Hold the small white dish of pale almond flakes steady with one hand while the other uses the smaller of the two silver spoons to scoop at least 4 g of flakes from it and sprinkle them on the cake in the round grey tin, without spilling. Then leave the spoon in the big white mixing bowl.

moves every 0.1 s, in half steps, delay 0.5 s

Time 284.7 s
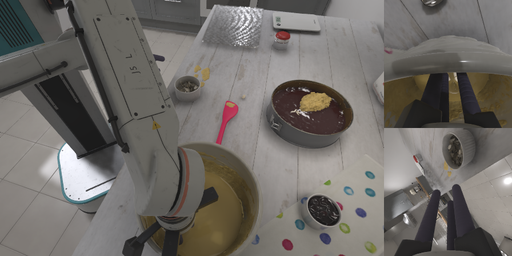C552 R472604399561557555494572431030e359558301 L492627278500600499418501558030e453516357

L493424505e489470511
L493412509e484464514
L491402511e488460521
L488402515
L490420513
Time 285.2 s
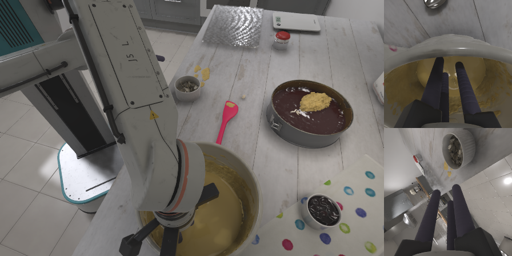C552 R472604399561557555494573431030e359558301 L492621278500600499418501558030e452514359

L493446507
L496474504
L496490502
hold
hold
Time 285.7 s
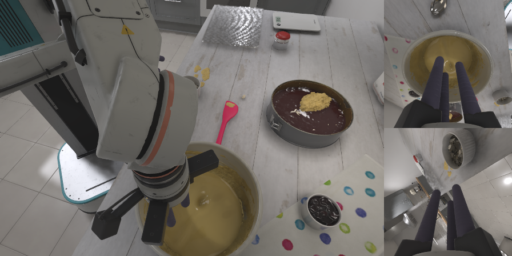C552 R472604399561557555494573431030e359558301 L490596281500600498418501558030e448501365

hold
hold
hold
hold
hold
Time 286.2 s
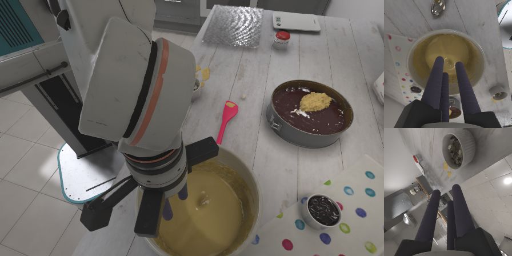C552 R472605399561557555494573431030e359558301 L490592281500600499418501558030e448498367

L498498502
hold
hold
hold
hold
